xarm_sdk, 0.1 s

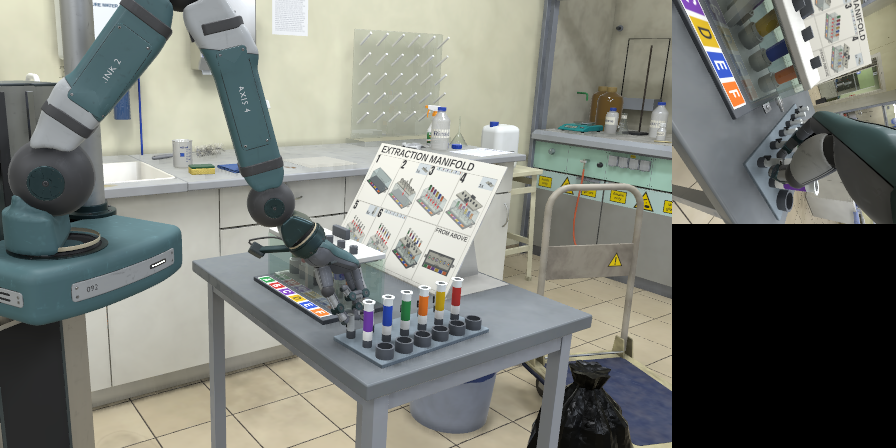R 409 286 49, 38 -15 -91, 36 93 0, 3, tips 15 34 125, 16 61 125, 6 44 74. Base. Camera 827 -632 464, -43 87 -25, 89 45 3
arm.set_servo_cartesian([409.0, 285.9, 49.4, 180.0, 24.1, 158.7])
arm.set_gripper_position(29)
arm.move_thumb(15.0, 34.0, 124.6)
arm.move_index(15.6, 60.9, 125.5)
arm.move_middle(6.2, 43.6, 74.4)
base.move(0.0, 0.0, 0.0)

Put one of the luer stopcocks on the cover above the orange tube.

arm.set_servo_cartesian([409.1, 286.1, 50.5, 180.0, 24.1, 158.7])
arm.set_gripper_position(0)
arm.move_thumb(15.0, 37.7, 124.6)
arm.move_index(16.3, 57.3, 125.5)
arm.move_middle(6.9, 43.7, 74.1)
base.move(-0.1, 0.0, 0.0)
